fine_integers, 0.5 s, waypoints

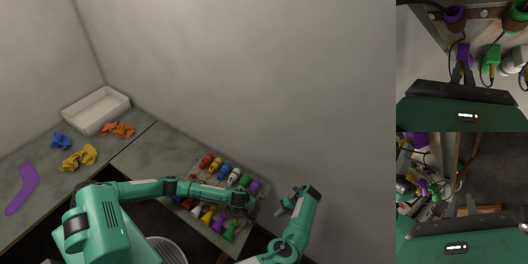R 692 -378 104, -48 22 -85, 42 -79 -45, 22. L 716 -201 65, 70 -8 -71, 12 99 1, 10. Base. Camera 154 -285 1145, 48 44 -76, 69 -73 1
69158,-37820,10375,-26049,-7626,5909,2190,71624,-20098,6522,1409,23623,-499,954,0,0,0

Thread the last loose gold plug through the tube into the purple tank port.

69121,-37833,10396,-26048,-7629,5904,2190,71168,-20083,7202,1110,23646,-351,2354,6,5,3
